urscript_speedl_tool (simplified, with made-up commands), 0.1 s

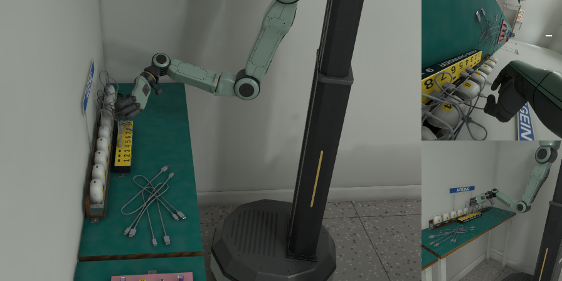R -318 969 1595, -87 43 -25, 30 3 -95, 4, tips 22 39 129, 24 74 130, 8 52 89, -13 48 80. Base. Camera 1114, 2 56 83, 100 -4 0

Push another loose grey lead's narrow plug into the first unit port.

speedl(in_tool([0.092, 0.233, 0.077, -0.43, 0.77, -0.34]), a=5)
rq_move(245)
set_thumb([0.000, 0.000, 0.000])
set_index([0.000, 0.000, 0.000])
set_middle([0.000, 0.000, 0.000])
set_ring([0.000, 0.000, 0.000])
set_base([0.000, 0.000, 0.00])
